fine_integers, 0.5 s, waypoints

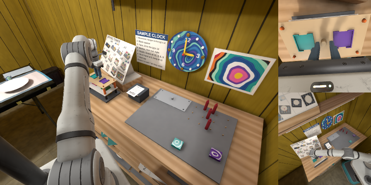R 376 654 161, 1 0 -100, 23 -97 0, 25. Camera 114 -206 660, 46 63 -63, 79 -61 -4
37571,65364,16092,31186,3674,81,2534

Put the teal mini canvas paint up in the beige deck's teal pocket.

39037,55839,19310,31382,297,875,6678
